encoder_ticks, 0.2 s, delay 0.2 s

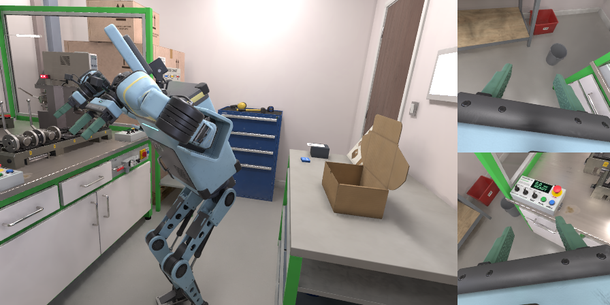R joints 142 51 -78 135 71 -104 89, 472 -224 299, 74 -16 -65, -20 -98 1, 70. L joints 142 49 -78 134 71 -105 91, 474 214 304, 74 16 -65, 21 -98 1, 70. Torso joints 366. Base. Camera 627 1091 485, -61 -75 -26, -78 62 6
3663,2624,1159,3589,2850,860,3066,70,3667,2601,1162,3577,2851,854,3082,70,366,0,0,2048

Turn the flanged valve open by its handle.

3664,2624,1160,3590,2851,859,3066,70,3668,2602,1163,3578,2851,853,3083,70,366,-1,-9,1900
